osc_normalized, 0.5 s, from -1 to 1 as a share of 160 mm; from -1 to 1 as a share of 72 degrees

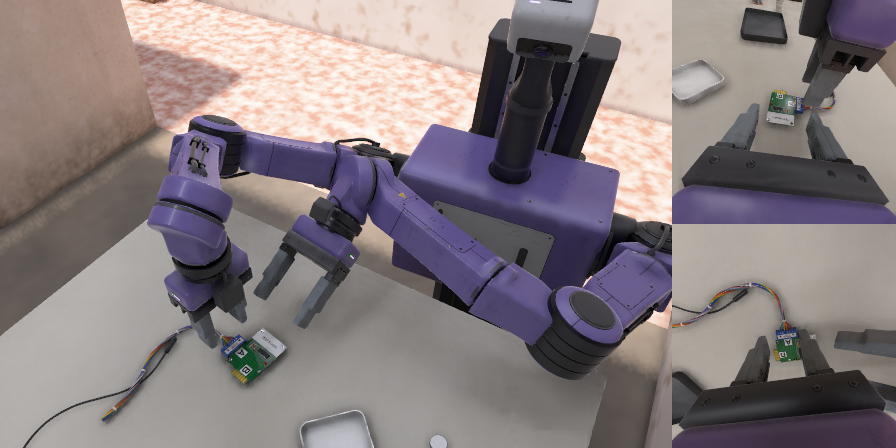R 489 -279 57, 0 0 -100, -97 24 0, 43. L 426 -219 61, 84 -21 -50, -24 -97 0, 67. Base. Camera 795 57 655, -64 -33 -69, -45 89 -1

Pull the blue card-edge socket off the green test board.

[-0.017, 0.004, -0.188, 0.000, 0.000, 0.000, 0.11, 0.106, -0.023, -0.188, 0.001, 0.001, -0.007, -0.28, 0.000, 0.000, 0.000]
